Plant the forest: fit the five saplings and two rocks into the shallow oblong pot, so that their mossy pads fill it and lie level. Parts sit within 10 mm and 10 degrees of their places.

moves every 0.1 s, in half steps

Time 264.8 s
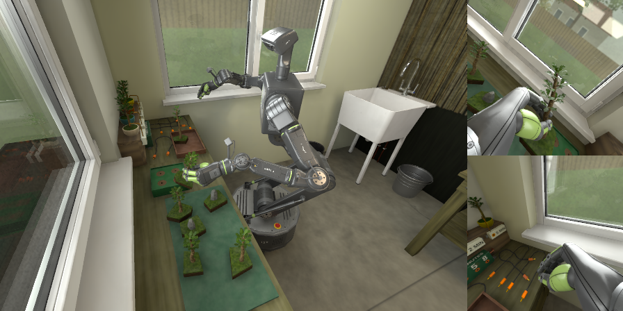C535 R449621590447580472451499587000t516543624i524553625m506550625r490541561l479540555e526609641 L458633415413526541542499591003t515462624i523445625m506442625r490457556l478458551e584636407

hold
L500500516
L498500535500502500500
L488496558500506500500e476516502
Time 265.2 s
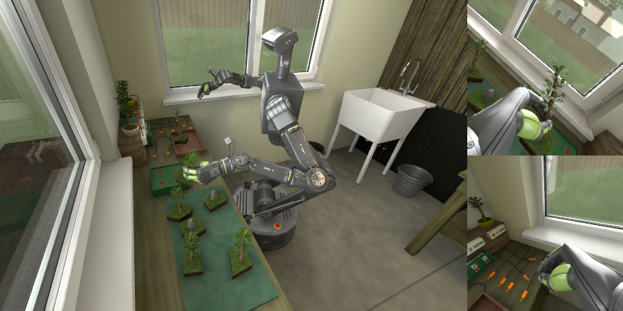C535 R449621590447580472451499587000t516543624i524553625m506550625r490541561l479540555e526609641 L458633418413526542543499590003t515462624i523445625m506442625r490457556l478458551e583638408

L477492576497512499500
L464482585496520497500
L457476584495526496500
L452468584494530494500e407464445
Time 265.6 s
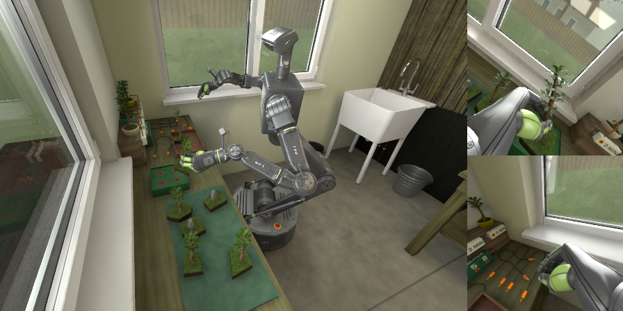C535 R449621590447580472451499587000t516543624i524553625m506550625r490541561l479540555e526609641 L451630436420528552555501584003t515462624i523445625m506443625r490457556l478458551e570639403

L451462583493534495500e399448443
L455460576491536496500e404436447
L457460573492536498500e407430457
L463460567492536498500e417430467
